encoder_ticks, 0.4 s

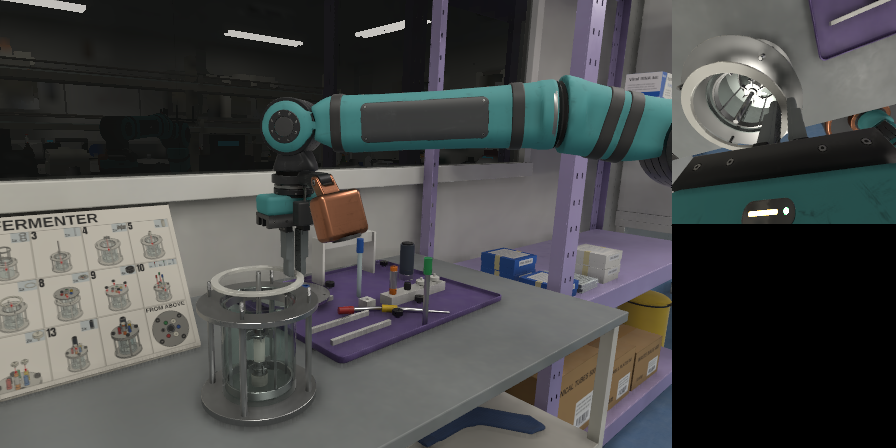R joints -39 12 81 -1 87 -136, 621 445 1003, 0 -1 -100, -9 -100 1, 10. Base. Camera 18 842 1212, 77 -61 -19, -62 -78 2
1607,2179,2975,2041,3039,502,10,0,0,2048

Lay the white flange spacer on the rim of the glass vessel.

1597,2193,2980,2011,3045,514,0,0,0,2048
